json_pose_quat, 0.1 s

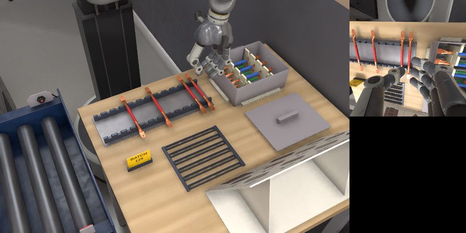R 505 132 964, 0 -18 -98, 2 98 -18, 12, tips 0 -19 176, 30 17 178, 0 17 178, -30 17 178. Base. Camera 1222 -352 1714, -58 30 -75, 47 88 -1
{"arm": {"position": [0.505, 0.132, 0.964], "rotation": [0.002, 0.009, 0.996, -0.091], "gripper": 0.012, "thumb": [0.000, -0.019, 0.176], "index": [0.030, 0.017, 0.178], "middle": [0.000, 0.017, 0.178], "ring": [-0.030, 0.017, 0.178]}, "base": [0.000, 0.000, 0.000]}

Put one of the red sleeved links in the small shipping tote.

{"arm": {"position": [0.501, 0.068, 0.951], "rotation": [0.000, 0.013, 0.990, -0.143], "thumb": [0.000, -0.019, 0.175], "ring": [-0.030, 0.016, 0.178]}}
